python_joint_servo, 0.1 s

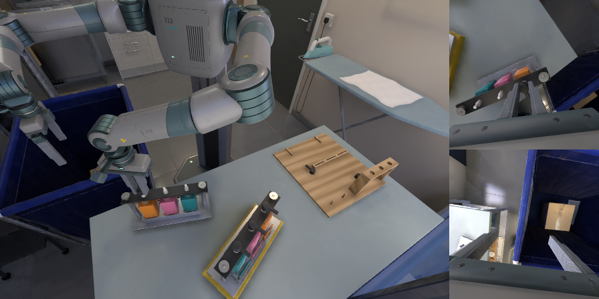R joints 85 57 -93 109 -95 84 -83, 564 -341 229, 0 0 -100, -70 -71 0, 128. L joints 91 15 -108 90 91 -72 87, 611 14 196, 0 -1 -100, 22 -98 1, 22. Torso joints 861. Base. Camera 865 381 789, -64 -20 -74, -30 95 1
right.servo_j([1.482, 0.998, -1.632, 1.896, -1.663, 1.458, -1.455])
right.gripper.move(0.128)
left.servo_j([1.593, 0.262, -1.877, 1.578, 1.590, -1.262, 1.527])
left.gripper.move(0.022)
torso.move(0.861)
base.move(0.000, 0.000, 0.000)

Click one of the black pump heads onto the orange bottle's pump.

right.servo_j([1.482, 0.997, -1.632, 1.894, -1.663, 1.459, -1.456])
left.servo_j([1.590, 0.257, -1.880, 1.569, 1.586, -1.262, 1.525])
left.gripper.move(0.012)
